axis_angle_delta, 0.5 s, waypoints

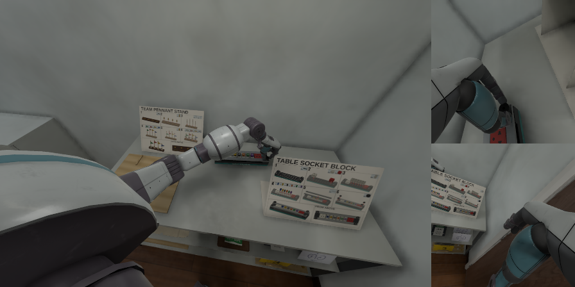R 151 -499 588, 0 0 -100, 100 0 0, 119, tips 21 -14 152, 30 130 154, 6 130 154. L 756 104 81, 2 -2 -100, -69 72 -3, 8, tips 22 -38 153, 24 -76 155, 9 -55 79. Base. Head 34 44. Camera 125 46 730, 59 40 -70, 56 -83 0

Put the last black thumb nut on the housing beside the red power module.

right position: 0.0 0.0 0.0; thumb: 0.0 0.0 0.0; index: 0.0 0.0 0.0; middle: 0.0 0.0 0.0
left position: 0.1 0.2 -0.8; rotation: -0.60 -0.80 -0.06 0.2; gripper: 0.4; thumb: 0.0 -0.1 -0.1; index: 0.0 0.1 0.0; middle: 0.0 0.0 0.0
base: 0.0 0.0 0.0
